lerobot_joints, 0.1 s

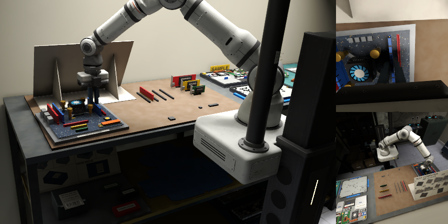R joints -43 49 81 -1 50 40, 528 432 923, 1 0 -100, 6 -100 1, 12. Torso joints 554. Base. Camera -696 832 1430, 78 -48 -39, -50 -86 6
{"j1.pos": -42.9, "j2.pos": 49.4, "j3.pos": 80.6, "j4.pos": -0.7, "j5.pos": 49.8, "j6.pos": 40.0, "grip.pos": 11, "t1.pos": 554.1, "forward.pos": 0.0, "left.pos": 0.0, "turn_left.pos": 0.0}

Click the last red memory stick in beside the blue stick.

{"j1.pos": -42.6, "j2.pos": 47.9, "j3.pos": 80.8, "j4.pos": -0.6, "j5.pos": 51.3, "j6.pos": 39.7, "grip.pos": 11, "t1.pos": 554.1, "forward.pos": 0.0, "left.pos": 0.0, "turn_left.pos": 0.0}
